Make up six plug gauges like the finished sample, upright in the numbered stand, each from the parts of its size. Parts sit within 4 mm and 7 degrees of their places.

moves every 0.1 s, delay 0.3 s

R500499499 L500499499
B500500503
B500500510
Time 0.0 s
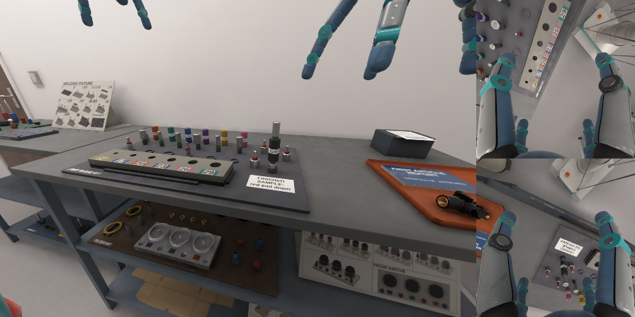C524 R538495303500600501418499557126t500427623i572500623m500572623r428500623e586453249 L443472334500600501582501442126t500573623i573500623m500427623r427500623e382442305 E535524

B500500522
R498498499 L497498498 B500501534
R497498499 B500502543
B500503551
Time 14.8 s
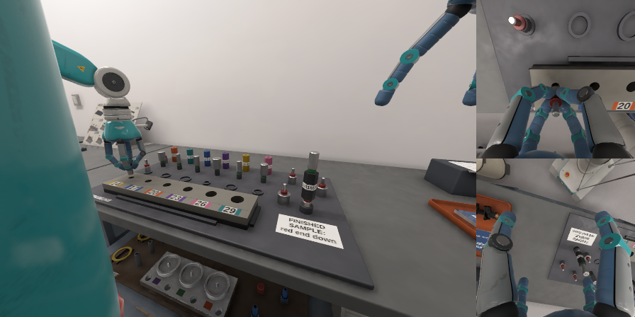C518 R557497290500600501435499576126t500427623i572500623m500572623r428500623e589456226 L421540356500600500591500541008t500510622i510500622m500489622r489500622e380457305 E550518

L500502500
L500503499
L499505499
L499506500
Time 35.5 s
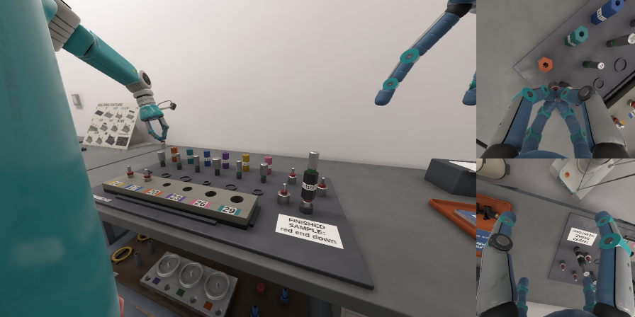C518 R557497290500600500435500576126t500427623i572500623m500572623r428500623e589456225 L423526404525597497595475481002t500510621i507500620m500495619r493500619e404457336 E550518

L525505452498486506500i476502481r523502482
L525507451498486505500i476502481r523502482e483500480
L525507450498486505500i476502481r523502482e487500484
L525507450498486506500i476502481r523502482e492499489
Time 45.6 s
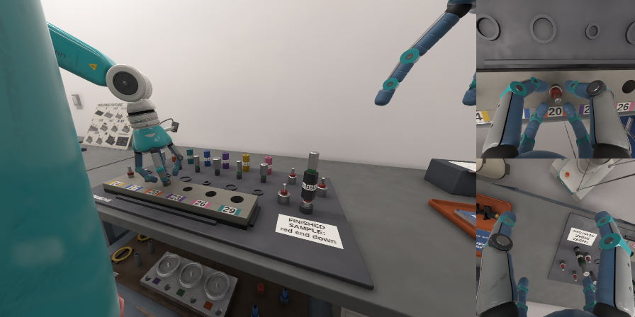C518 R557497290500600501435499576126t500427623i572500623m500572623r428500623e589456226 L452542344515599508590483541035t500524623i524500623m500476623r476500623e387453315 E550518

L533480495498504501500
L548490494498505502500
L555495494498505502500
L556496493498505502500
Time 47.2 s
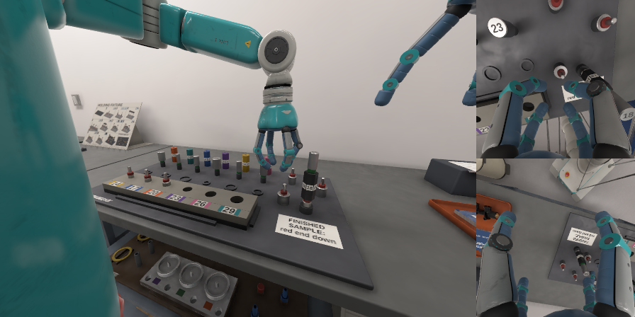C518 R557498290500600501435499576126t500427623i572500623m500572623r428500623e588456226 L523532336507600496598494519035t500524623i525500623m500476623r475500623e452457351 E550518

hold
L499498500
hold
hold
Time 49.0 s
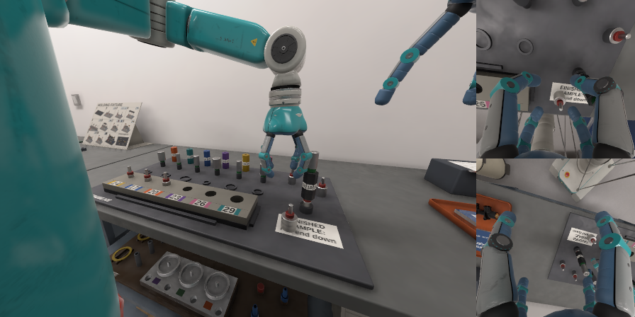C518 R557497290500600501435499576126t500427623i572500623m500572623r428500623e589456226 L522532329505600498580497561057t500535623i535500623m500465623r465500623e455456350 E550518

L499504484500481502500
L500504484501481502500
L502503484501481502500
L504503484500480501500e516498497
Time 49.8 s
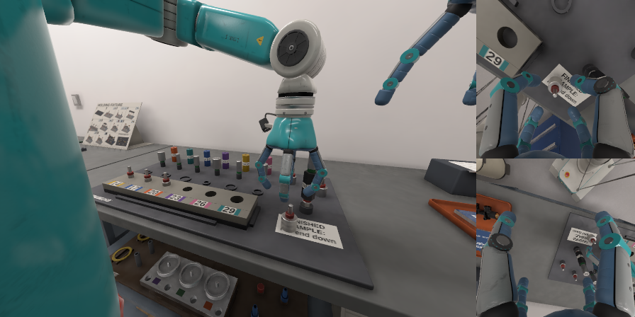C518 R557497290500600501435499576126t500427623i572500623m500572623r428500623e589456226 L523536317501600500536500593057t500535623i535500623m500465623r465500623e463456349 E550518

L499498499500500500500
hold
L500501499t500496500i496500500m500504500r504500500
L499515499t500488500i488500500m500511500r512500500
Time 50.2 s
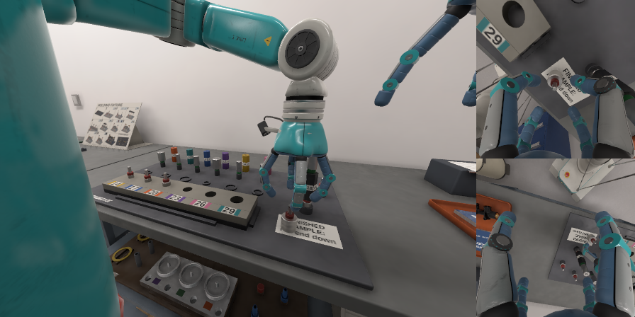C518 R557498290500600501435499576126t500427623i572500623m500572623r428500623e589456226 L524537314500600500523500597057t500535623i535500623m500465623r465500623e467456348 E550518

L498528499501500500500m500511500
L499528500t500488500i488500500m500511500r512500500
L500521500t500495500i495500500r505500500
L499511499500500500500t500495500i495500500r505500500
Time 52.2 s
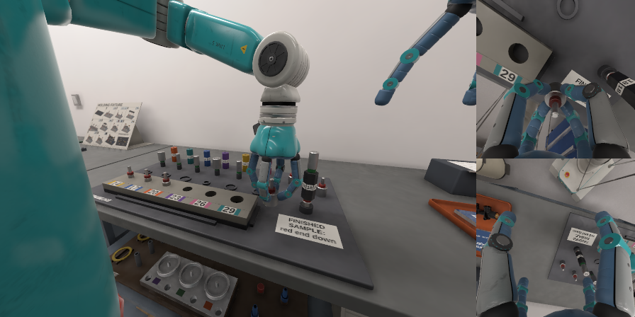C518 R557497290500600501435499576126t500427623i572500623m500572623r428500623e589456226 L514538318500600500557500582023t500518622i518500622m500481622r482500622e458456350 E550518

L478497510500520500500
L479501510500519500500
L481506510500519500500
L486507507500515500500
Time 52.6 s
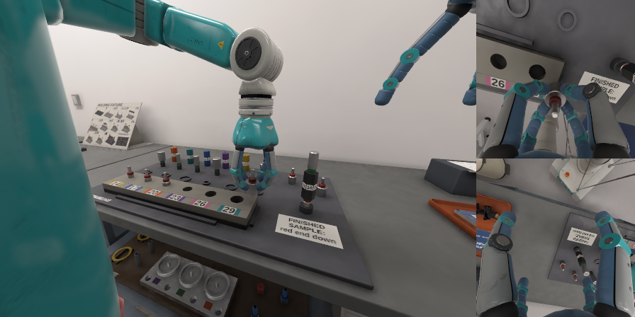C518 R557497290500600501435499576126t500427623i572500623m500572623r428500623e589456226 L505536323500600500578500562023t500518622i518500622m500481622r482500622e447455350 E550518

hold
L498499500
L500498499500500500500
hold
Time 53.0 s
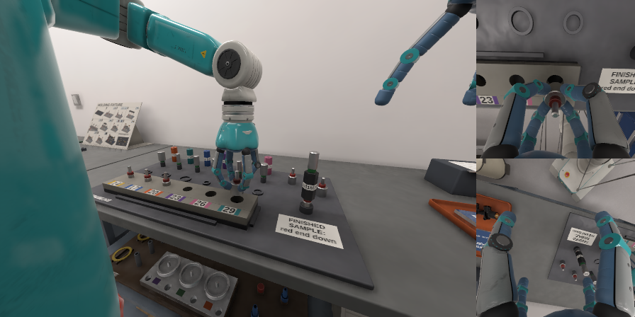C518 R557497290500600501435499576126t500427623i572500623m500572623r428500623e589456225 L498539327499600500591500541023t500518622i518500622m500481622r482500622e437456349 E550518

L500501500
L501506502e504500501
L501508502
L501505501
L500502500
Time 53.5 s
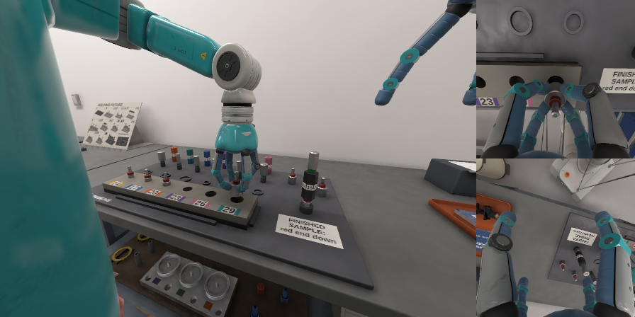C518 R557497290500600501435499576126t500427623i572500623m500572623r428500623e589456226 L499540327499600500591501541023t500518622i518500622m500481622r482500622e438456350 E550518

L499501500
L499503499
L499505499
L500506499
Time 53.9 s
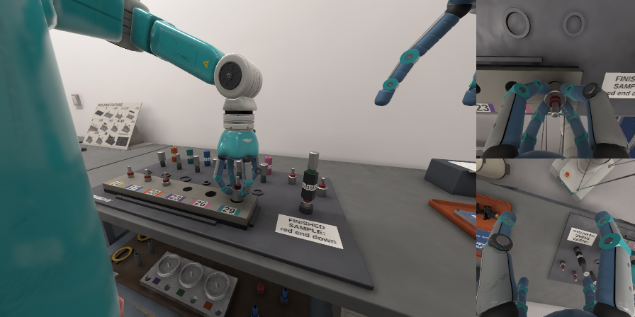C518 R557497290500600501435499576126t500427623i572500623m500572623r428500623e589456226 L499543328499600500591501541023t500518622i518500622m500481622r482500622e439457350 E550518

L500507500
L500504500
L500501500
hold
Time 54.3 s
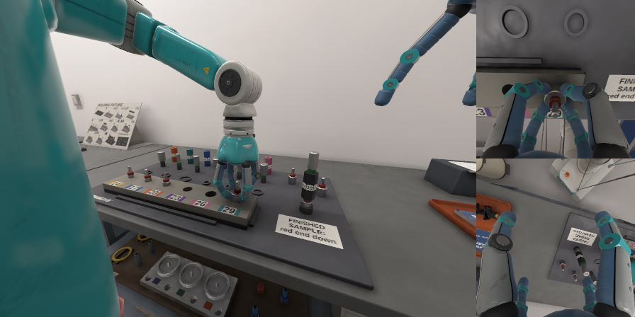C518 R557497290500600501435499576126t500427623i572500623m500572623r428500623e589456226 L499546327499600500591501541023t500518622i518500622m500481622r482500622e440459350 E550518

hold
hold
hold
hold
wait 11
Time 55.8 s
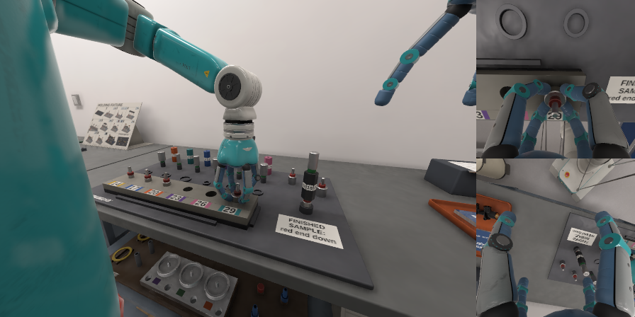C518 R557497290500600501435499576126t500427623i572500623m500572623r428500623e589456226 L499546328500600500591500541023t500518622i518500622m500481622r482500622e440459351 E550518

hold
L499499499t500487493i481501490m500518491r518501491
Lt500494497i491500496m500509496r509500496
Lt500501500i500500501m500500501r500500501
Lt500502500i502500500m500498500r499500500
Lt500503500i503500500m500497500r497500500
Lt500503499i504500499m500497499r496500499
Lt500510500i509500500m500491500r490500500
L499497500t500514501i513500501m500489501r487500501
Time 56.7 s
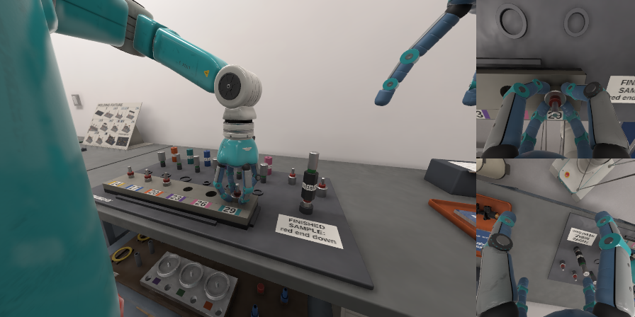C518 R557497290500600501435499576126t500427623i572500623m500572623r428500623e589456226 L499546327500600500591500541027t500520622i520500623m500479623r480500623e440459351 E550518

L500494500t500513501
L500484499t500507501m500494501
L502472500t500501500i502500500
L512464502r499500500
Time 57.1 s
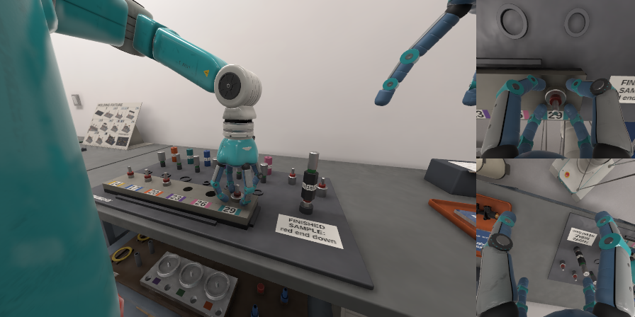C518 R557497290500600501435499576126t500427623i572500623m500572623r428500623e589456226 L499546328499600500591501541047t500531622i529500623m500471623r471500623e440459350 E550518

L523461506t500499500
L534463509e522485498
L541466510500501499500e530487498
L544468511e534489497
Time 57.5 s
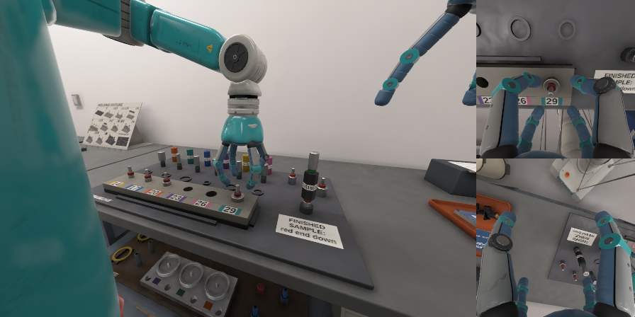C518 R557497290500600501435499576126t500427623i572500623m500572623r428500623e589456226 L504532329499600500591500542054t500534623i533500623m500467623r466500623e441453349 E550518

L545470511
L548478512
L549489513500500500500
L549503513
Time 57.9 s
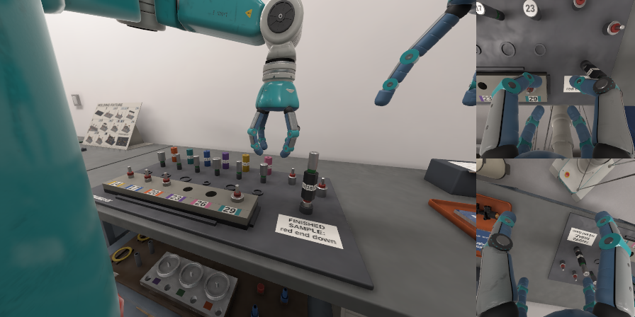C518 R557497290500600501435499576126t500427623i572500623m500572623r428500623e589456226 L521520334500600500591500541054t500534623i533500623m500467623r466500623e451449348 E550518

L547517512500500499500
L538531510
L528541508
L518541505
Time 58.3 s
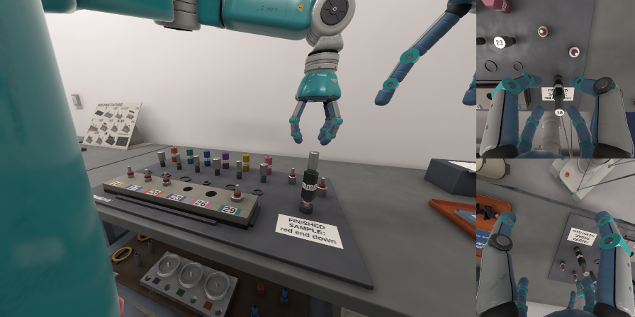C518 R557497290500600501435499576126t500427623i572500623m500572623r428500623e589456226 L542518340499600500591501541054t500534623i533500623m500467623r466500623e470450346 E550518

L510534503
L504519501
L500505500
hold
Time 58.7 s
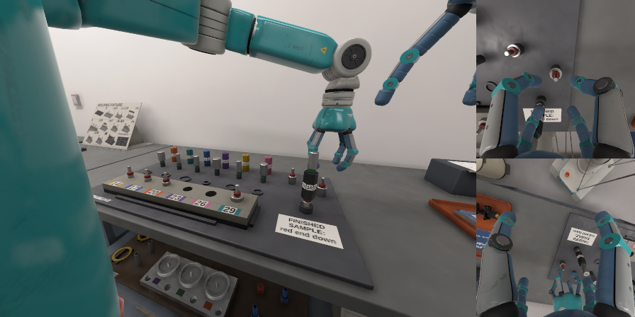C518 R557497290500600501435499576126t500427623i572500623m500572623r428500623e589456225 L553534343500600500591501541054t500534623i533500623m500467623r466500623e483461344 E550518

hold
L498509501e500502500
L497521503500499500500
L497527502
L499525501
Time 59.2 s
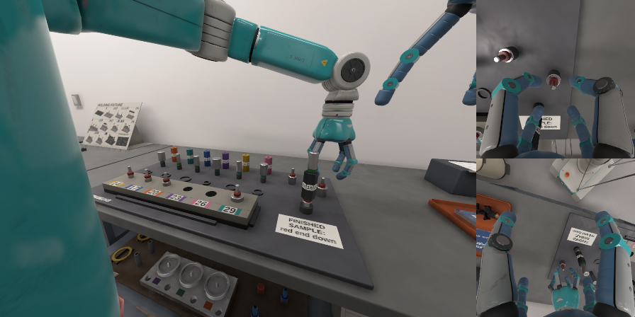C518 R557497290500600501435499576126t500427623i572500623m500572623r428500623e589456226 L554538343500600500591500541054t500534623i533500623m500467623r466500623e485464343 E550518

L499515500
L499504499
hold
hold
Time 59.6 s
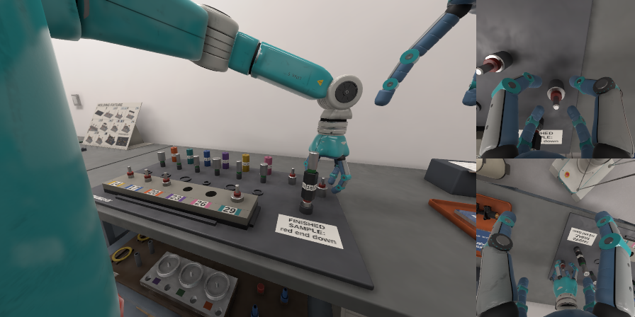C518 R557498290500600501435499576126t500427623i572500623m500572623r428500623e589456225 L553548344500600500591500542054t500534623i533500623m500467623r466500623e486469343 E550518

Lt500496500i496500500m500505500r504500500
Lt500489500i488500500m500512500r512500500
Lt500489500m500512500r512500500
Lt500488500i488500500m500513500r512500500
Lt500497499i496500498m500505498r505500498
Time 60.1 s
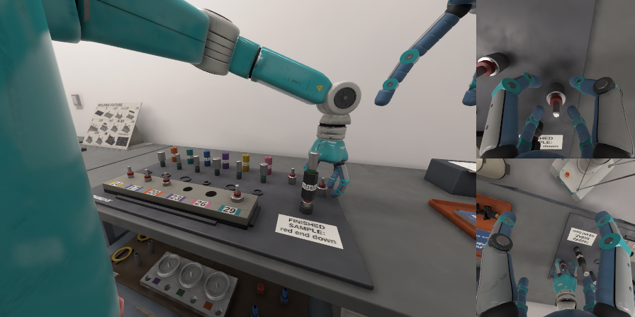C518 R557497290500600501435499576126t500427623i572500623m500572623r428500623e589456225 L553550344500600500591500542052t500533623i533500623m500467623r467500623e486470343 E550518

Lt500490495i485500493m500516492r516500493
Lt500497500i497500500m500502499r503500500
Lt500491497i488500496m500513495r512500495
L499497500t500485493i479500489m500522488r522500488
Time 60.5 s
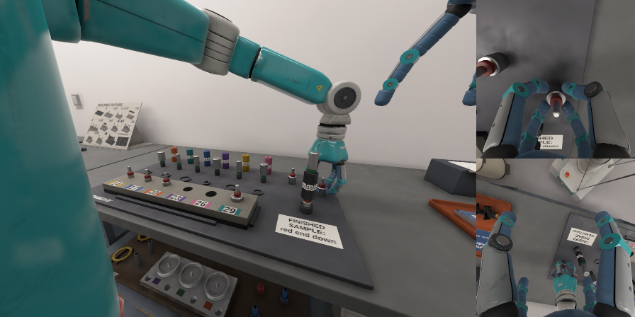C518 R557497290500600501435499576126t500427623i572500623m500572623r428500623e589456226 L553550344500600500591500542026t500520622i520500622m500481623r480500622e486470343 E550518

L498490501t500481489i473500483m500528482r528500482
L494481502i474500483m500526483r526500483
L482476508t500482490i475500484r525500484
L468474514t500482489i474500483m500526483r526500483
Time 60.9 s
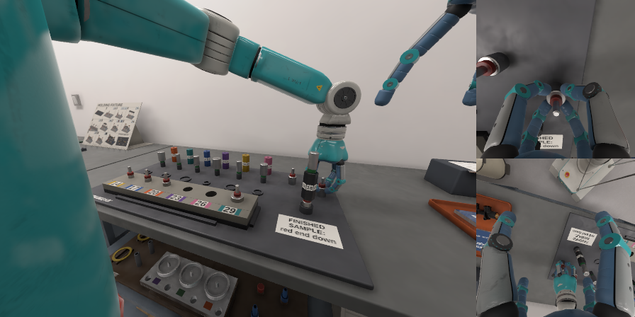C518 R557497290500600501435499576126t500427623i572500623m500572623r428500623e589456226 L553550344500600500591500542021t500518622i517500622m500484622r483500622e486470343 E550518

L457477517
L450482516
L447487512500501500500
L446490507
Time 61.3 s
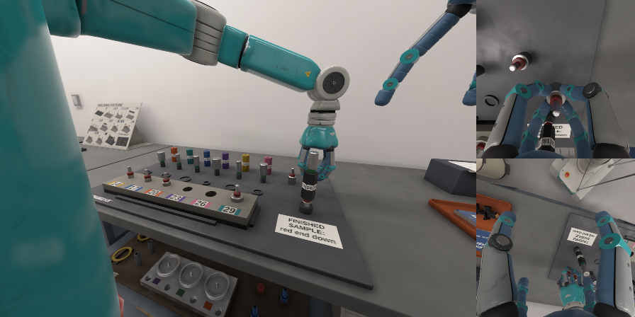C518 R557497290500600501435499576126t500427623i572500623m500572623r428500623e589456226 L546541348500600500591500542020t500517622i516500621m500484621r483500622e478464347 E550518

L444495500e448489501
L444499492e449490497
L446500485
L448500478
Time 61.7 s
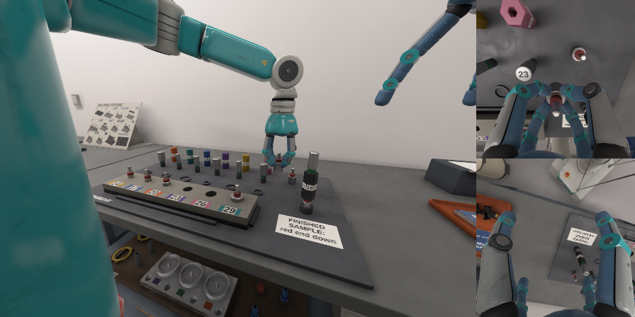C518 R557498290500600501435499576126t500427623i572500623m500572623r428500623e589456225 L523536353501600500591499541020t500517622i516500621m500484621r483500622e455459351 E550518

L452501473
L455502469
L463505470
L473507476
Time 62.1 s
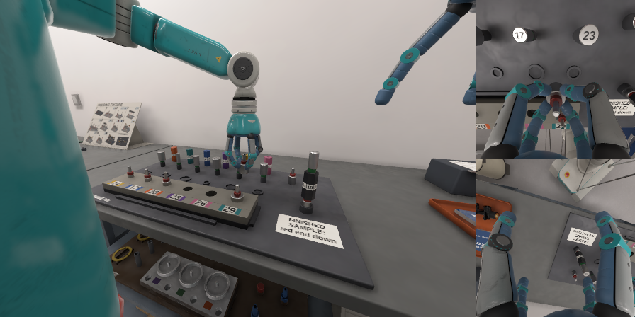C518 R557497290500600501435499576126t500427623i572500623m500572623r428500623e589456226 L500536347501600500591499541020t500517622i516500621m500484621r483500622e433455348 E550518

L486505486
L496501496
hold
hold
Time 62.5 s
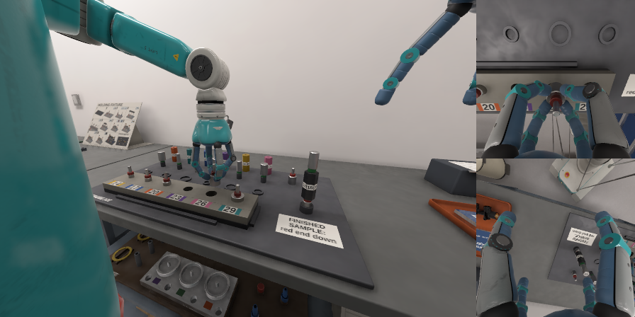C518 R557497290500600501435499576126t500427623i572500623m500572623r428500623e589456226 L484538335501600500591499541020t500517622i516500621m500484621r483500622e419456344 E550518

L499498499
hold
L500501499
L500505498
L500506498
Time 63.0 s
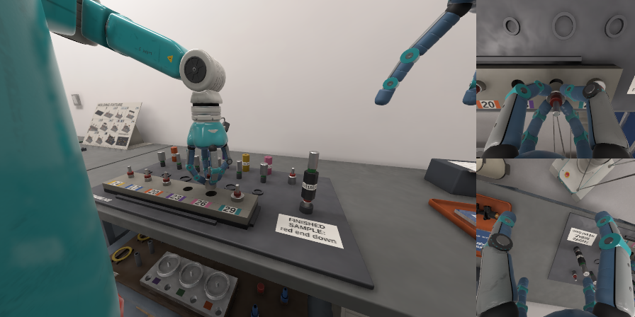C518 R557497290500600501435499576126t500427623i572500623m500572623r428500623e589456226 L483539334501600500591500541020t500517622i516500621m500484621r483500622e418456344 E550518

L500504498
L499503499
L499502500
L499503500
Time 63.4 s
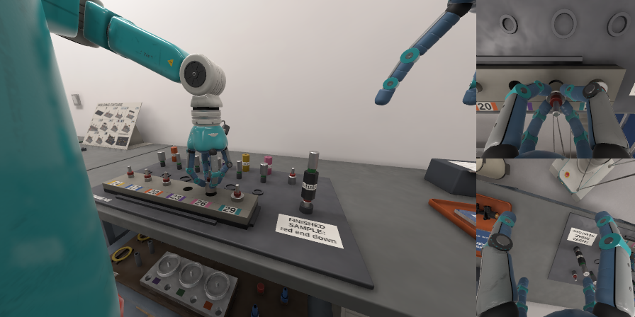C518 R557497290500600501435499576126t500427623i572500623m500572623r428500623e589456226 L483541333501600500591500541020t500517622i516500621m500484621r483500622e419456344 E550518

L499505499
L500506499
L500506500
L499505500
